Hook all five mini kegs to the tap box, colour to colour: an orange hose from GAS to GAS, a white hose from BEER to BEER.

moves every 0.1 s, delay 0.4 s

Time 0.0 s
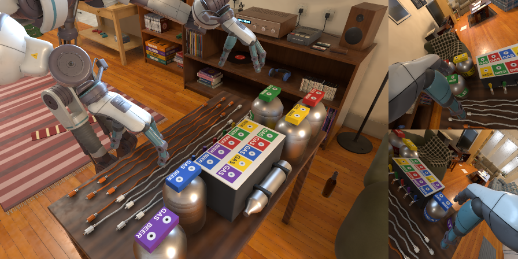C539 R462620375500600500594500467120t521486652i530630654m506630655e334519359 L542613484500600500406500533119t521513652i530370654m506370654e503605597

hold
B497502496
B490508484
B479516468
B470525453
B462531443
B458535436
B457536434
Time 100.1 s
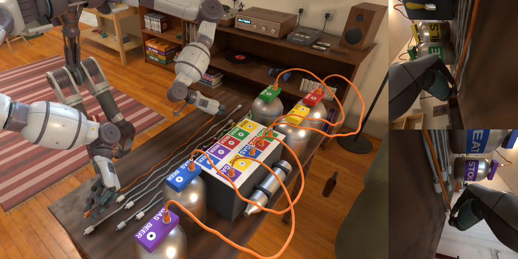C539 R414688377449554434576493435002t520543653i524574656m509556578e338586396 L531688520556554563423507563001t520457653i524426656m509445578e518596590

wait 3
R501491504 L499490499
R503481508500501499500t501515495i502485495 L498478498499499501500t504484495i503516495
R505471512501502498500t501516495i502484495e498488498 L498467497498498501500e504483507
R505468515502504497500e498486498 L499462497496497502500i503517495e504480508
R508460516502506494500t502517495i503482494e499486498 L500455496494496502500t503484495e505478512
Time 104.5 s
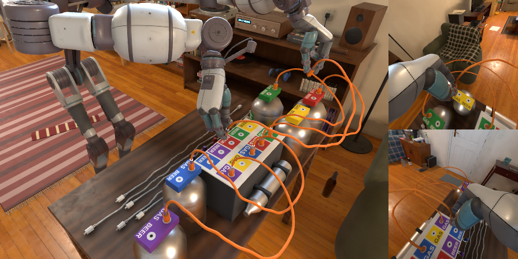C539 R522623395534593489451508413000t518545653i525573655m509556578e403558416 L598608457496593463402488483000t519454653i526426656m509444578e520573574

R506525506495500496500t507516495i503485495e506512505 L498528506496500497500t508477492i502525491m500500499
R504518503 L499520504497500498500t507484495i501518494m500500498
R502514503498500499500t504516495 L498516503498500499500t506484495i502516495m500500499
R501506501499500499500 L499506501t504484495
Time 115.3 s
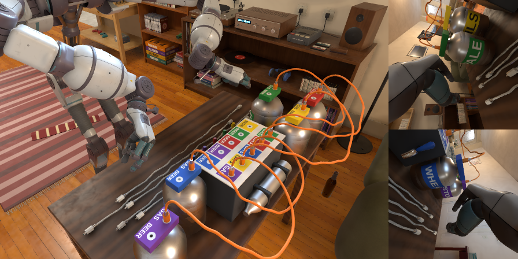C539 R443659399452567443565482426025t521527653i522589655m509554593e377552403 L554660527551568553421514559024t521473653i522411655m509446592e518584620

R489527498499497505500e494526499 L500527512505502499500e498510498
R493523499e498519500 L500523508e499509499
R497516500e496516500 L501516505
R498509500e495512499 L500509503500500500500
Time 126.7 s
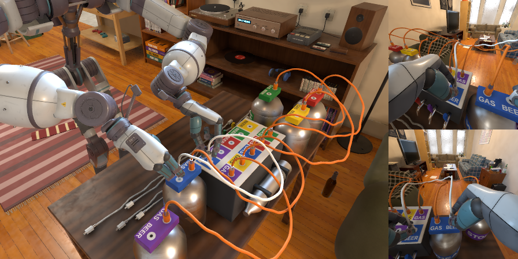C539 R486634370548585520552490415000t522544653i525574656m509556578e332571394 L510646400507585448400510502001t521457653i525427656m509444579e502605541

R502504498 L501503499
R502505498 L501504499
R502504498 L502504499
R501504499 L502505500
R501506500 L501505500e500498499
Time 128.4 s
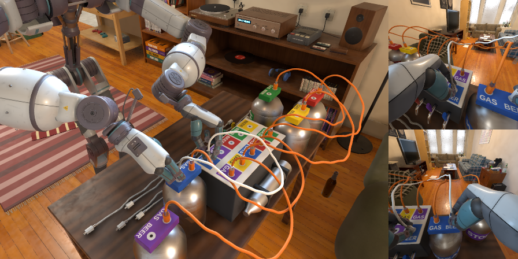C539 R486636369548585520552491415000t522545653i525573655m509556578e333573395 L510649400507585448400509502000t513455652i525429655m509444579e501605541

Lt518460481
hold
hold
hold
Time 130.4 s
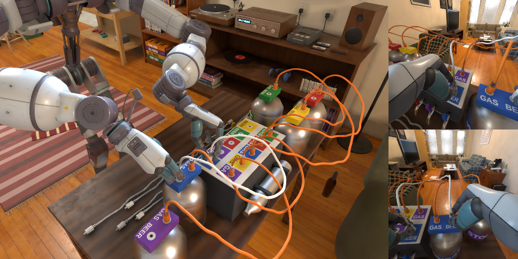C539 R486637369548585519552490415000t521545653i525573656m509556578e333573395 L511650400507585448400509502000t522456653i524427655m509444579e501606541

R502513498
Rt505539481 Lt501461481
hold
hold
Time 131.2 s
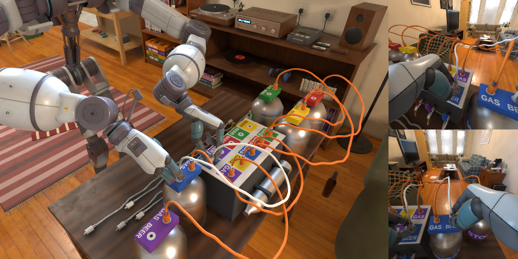C539 R486637369548585520552490415000t521545653i525573655m509556578e333573395 L511651400507585448400510502000t530455653i524427656m509444579e500606541

R501513498 L500510497t499461481
R501513499 L500510499
L499510500t498461482i509541479
R501512499 L499511500
Lt497462482
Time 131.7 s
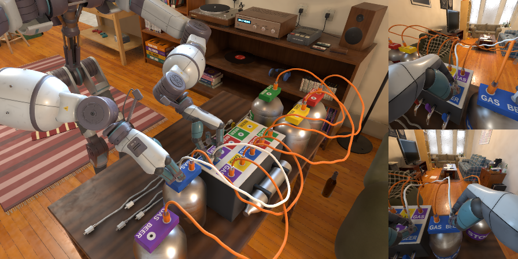C539 R486637369548585520552490415000t521545653i525573655m509556578e333573395 L511651400507585448400510502000t530455653i524427655m509444579e500607541

hold
hold
Lt496462482i509542478
hold
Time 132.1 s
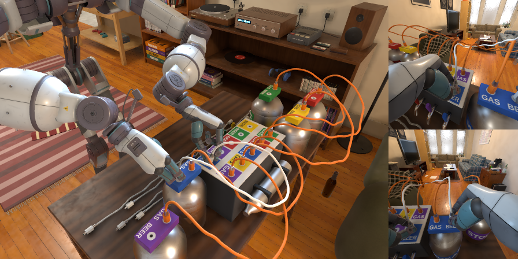C539 R486637369548585519552490415000t521545653i525573655m509556578e333573395 L511651400507585447400510502000t530455653i524427656m509444579e501607542

Lt495462482
L499512499
L499513500
L499514500t494462482
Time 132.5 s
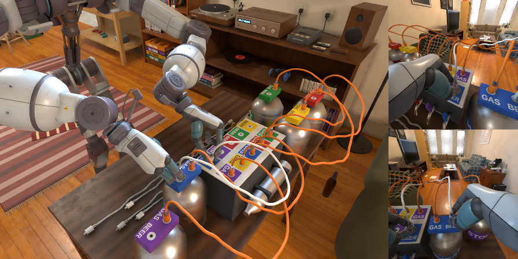C539 R486637369548585519552490415000t521545653i525573655m509556578e333573395 L511651400507585447400510501000t529455653i524427656m509444579e501607542

Lt499462482
L499515499
hold
hold
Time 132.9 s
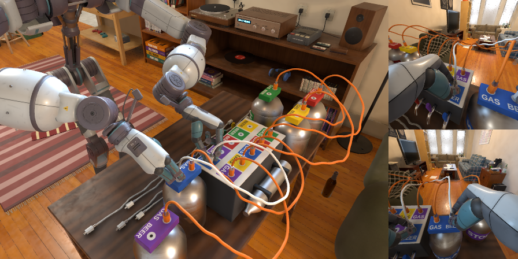C539 R486637369548585519552490415000t521545653i525573655m509556578e333573395 L511651400508584447400510501000t529455653i524427656m509444579e501607542

hold
R501515499
R500517499501500502500
R500518499
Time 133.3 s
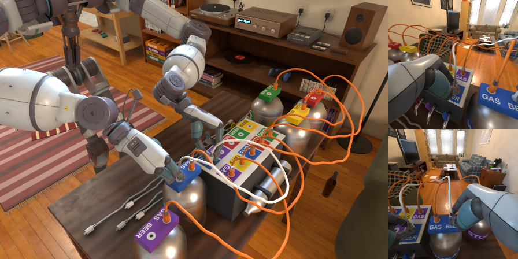C539 R486637369548585519552490415000t521545653i525573655m509556578e333573395 L511651400508584447401510501000t530455653i524427656m509444579e501607542

R501520499
R501521500
R501521499
R501519500
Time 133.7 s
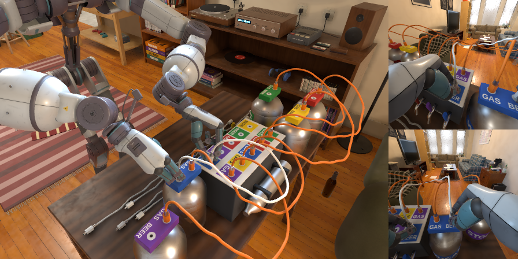C539 R486637369548585520552490415000t521546652i525574655m509556578e333574395 L511651400508584447401510501000t530455653i524427656m509444579e501607542

hold
hold
R501511499500500501500t504529488i505467486e501499500 L500509499t497471488i506533486
R502503499t501510497i501488497 L501505500501500500500t499490497i502512497
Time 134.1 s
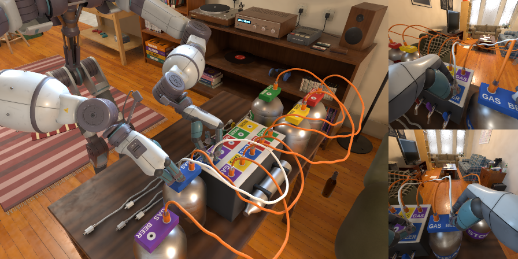C539 R486638369548585520552490415000t521546652i525574656m509556578e333574395 L511651400508584447401510501000t530454653i524427656m509444579e501607542

R502499499500500500500t501500500i501500500 L501503500t500501500i500499500
R501496499t501500500i502501500 L501501500500500500500
R501496499t501500499 L501501500500500500500
Ri500500499 Lt499500500i500500499
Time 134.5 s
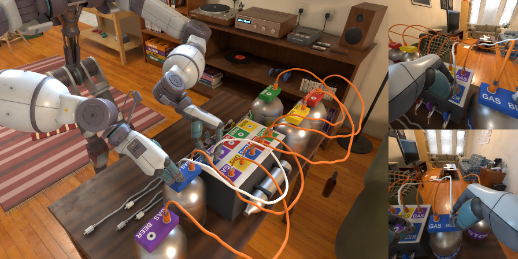C539 R486638369548585520552490415000t520546652i524575656m509556578e333573395 L511651401508584447401510501000t530455653i524426656m509444579e501607542

Rt501500499i500503500 Lt500501499i500498499
R500502500t501495500i499506500m500499504 Lt497506499i499493499m500502503
Rt501489500i498508499m500498508 Lt494509500i499492500m500501504
Rt501486500i498509499m500498509 Lt492509500i499495500m500501509
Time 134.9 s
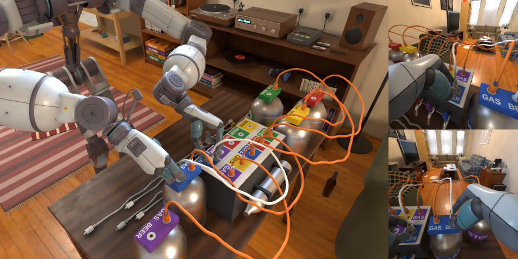C539 R486636369549585519552490415004t521542652i525576655m509556578e333573395 L511651401508584447401511501004t530458653i524425655m509444579e501607543

Rt500489501i498507500m499499509 Lt495503501m500499506
Rm499500506 Lt495501501m500500504
R500503500t500498501i499502500m500501504 L499503500t495501501i500501500m500500503
R500504500m500501502 Lt495501500
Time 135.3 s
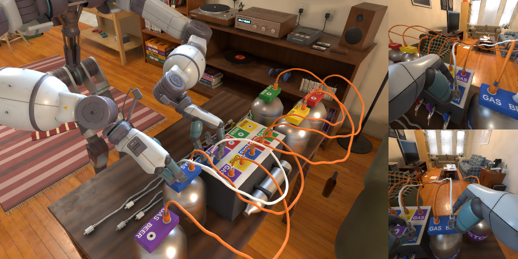C539 R486636369549585519552490415017t522533652i524584655m509554586e333573395 L512651401508584447401510501014t526465653i523417655m509445584e501607543

R500504500 Lt495502500m500500503
Lt495502500m499500503
Lt494502500
Lt494503500m500500502
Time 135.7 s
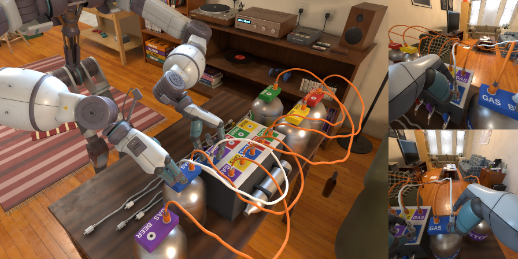C539 R486636369549585519552490415025t521527653i522589655m509554592e333573395 L511650400508584447401510501013t523465653i523418655m509446589e501607543

Lt495506500i500498500
L498504501t495508500i500496500m500500501e501498500
Lt495509500
L498505500t495509501
Lt496508501
hold
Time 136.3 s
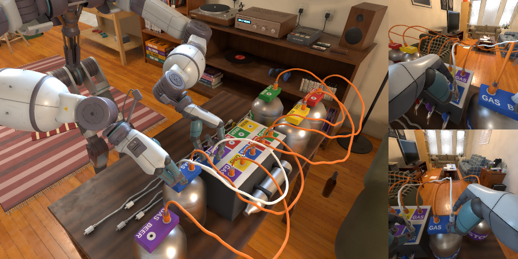C539 R486637369549585519552490415025t521527654i522589655m509554592e333573395 L511650401508584447401510501013t522465653i523417655m509446592e501607543

Lt496508501
Lt496508501
hold
Lt496509501
hold
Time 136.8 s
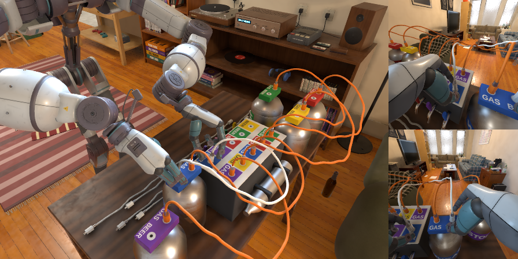C539 R486637369549585519552490415025t521527654i522589655m509554592e333573395 L511650401508584447401510501018t521469653i523414655m508446593e501606543

hold
hold
hold
Lt497509501
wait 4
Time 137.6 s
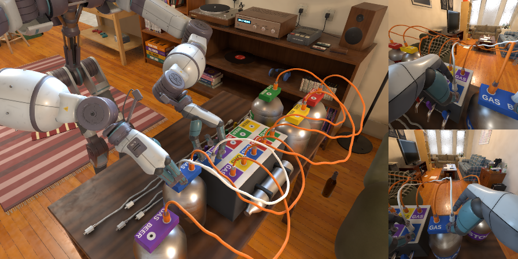C539 R486637369549585519552490415025t521527654i522589655m509554592e333573395 L511650401508584447400510501019t521469653i523414655m508446593e501606543

hold
hold
hold
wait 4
Li499501500
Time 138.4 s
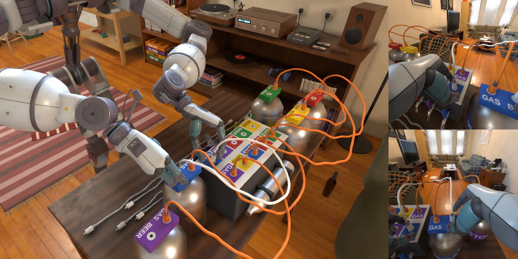C539 R486637369549585519552490415025t521527654i522589655m509554592e333573395 L511650401508584447400510501020t522470653i523414655m508446593e501606543

hold
Lt495508501i499502499
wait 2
Li500502500
hold
Li500503500
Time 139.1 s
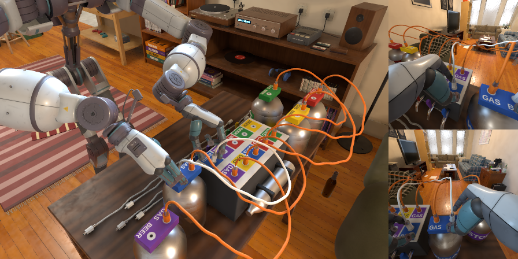C539 R486637369549585519552490415025t521527654i522589655m509554592e333573395 L511650401508584447400510501020t522470653i522413655m508446593e501606543

hold
hold
Li500503499
hold
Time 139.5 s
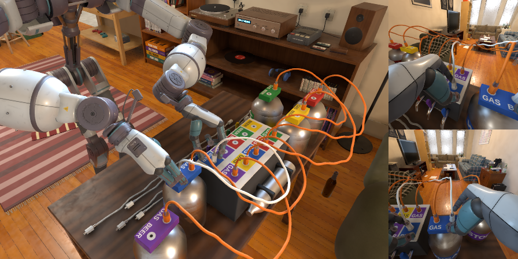C539 R486637369549585519552490415025t521527654i522589655m509554592e333573395 L511650401508584447400510501020t521470653i522413655m508446593e502606543

Li500503499
hold
hold
Lt496507501
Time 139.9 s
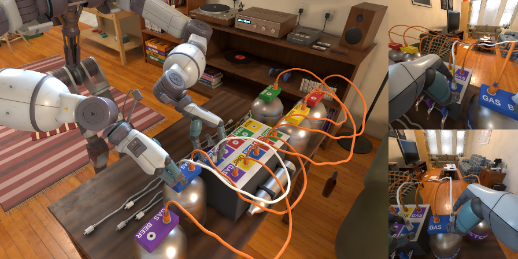C539 R486637369549585519552490415025t521527654i522589655m509554592e333573395 L511650401508584447400510501020t521470653i522414655m508446593e502606543

Li500502500
Lt496507500
hold
hold
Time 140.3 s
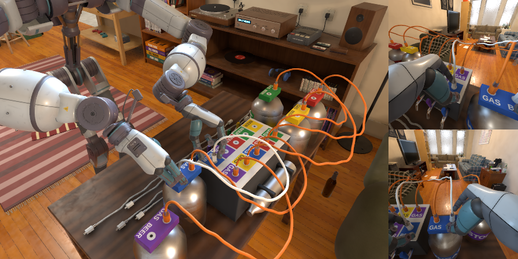C539 R486637369549585519552490415025t521527654i522589655m509554592e333573395 L511650401508584447401510501020t521470653i523415654m508446593e502606543

Lt496506501
hold
hold
hold
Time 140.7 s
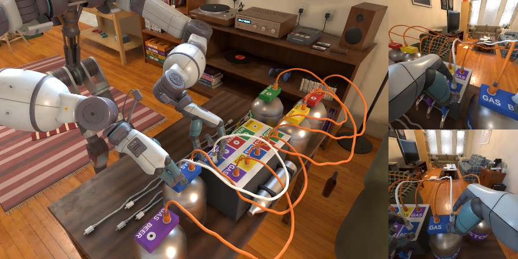C539 R486637369549585519552490415025t521527654i522589655m509554592e333573395 L511650401508584447401510501020t521470653i522414655m508446593e502606543

Lt496506500i500504500
hold
hold
hold
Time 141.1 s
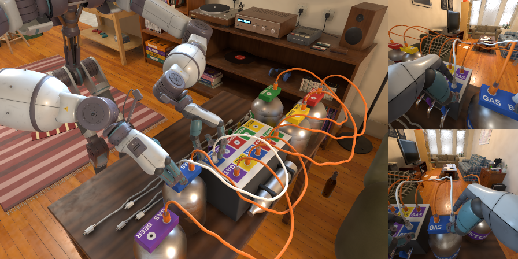C539 R486637369549585519552490415025t521527654i522589655m509554592e333573395 L511650401508584447401510501020t521470653i522414655m508446593e502606543

Li500505499
Li500506499
hold
hold
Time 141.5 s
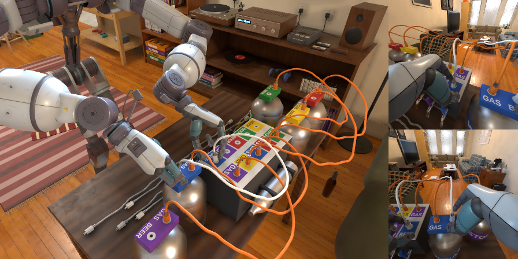C539 R486637369549585519552490415025t521527654i522589655m509554592e333573395 L511650401508584447401510501020t521470653i522413655m508446593e502606543

Li501507499
hold
Li501507498
hold
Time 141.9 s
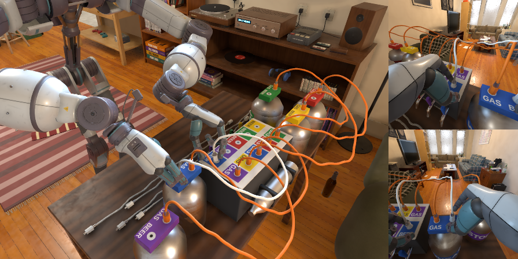C539 R486637369549585519552490415025t521527654i522589655m509554592e333573395 L512650401508584447401510501020t521470653i522413655m508446593e502606543

hold
Li500507499
Lt497505501
hold
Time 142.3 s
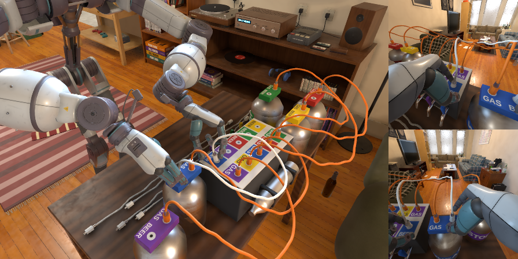C539 R486637369549585519552490415025t521527654i522589655m509554592e333573395 L512650401508584447401510501020t521470653i523414655m508446593e502606543

Lt498505501
hold
hold
hold
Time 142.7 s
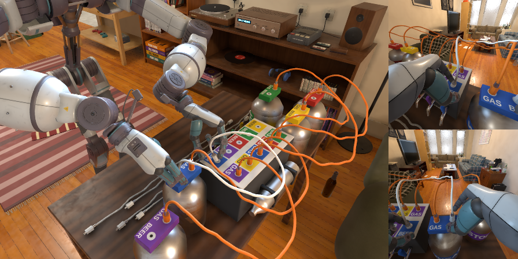C539 R486637369549585519552490415025t521527654i522589655m509554592e333573395 L512650401508584447401510501020t521470653i522414655m508446593e502606543

hold
L500501499500500500500i501509499
hold
hold
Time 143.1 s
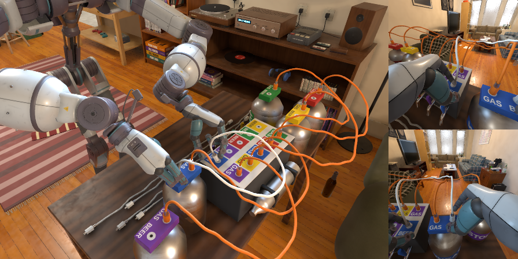C539 R486637369549585519552490415025t521527654i522589655m509554592e333573395 L512650401509584447401511501020t521470653i522413655m508446593e502606543

Lt499501500
L500500500500500500500i501507498
Lt500499500
hold
